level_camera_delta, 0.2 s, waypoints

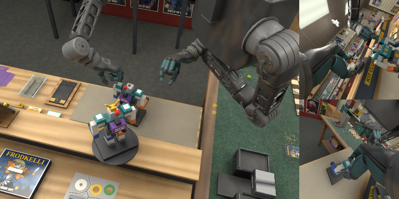R -107 772 774, 10 99 -1, 97 -10 24, 26, tips 15 19 124, 15 75 125, 6 43 74, -10 40 66. L 105 721 737, -32 63 -70, 74 63 23, 19, tips 15 -23 124, 15 -70 125, 6 -44 74, -10 -40 66. Base. Camera 979, 4 75 66, 100 -6 0

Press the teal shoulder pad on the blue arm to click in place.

R498503499502514500501t500500500i500500500m500500500r500500500 L500500500500500500499t500500500i500500500m500500500r500500500 B500500500
